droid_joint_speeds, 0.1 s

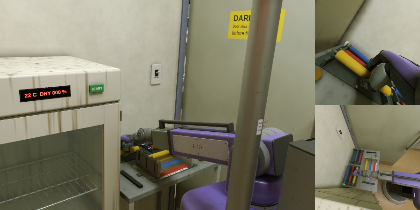R joints -8 75 102 9 -17 -10, 778 125 44, 35 7 -93, 92 18 36, 22, tips 16 26 122, 23 63 123, 6 63 122, -8 30 72, -17 31 63. Torso joints 695. Base. Camera -418 602 652, 84 -47 -26, -48 -88 5

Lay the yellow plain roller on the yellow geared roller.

[0.16, 0.13, -0.114, 0.22, -0.01, -0.31, 0.92, 0.000, 0.000, 0.000, 0.000, 0.000, 0.000, 0.000, 0.000, 0.000, 0.000, 0.000, 0.000, 0.000, 0.000, 0.000, -0.001, 0.000, 0.000, 0.00]
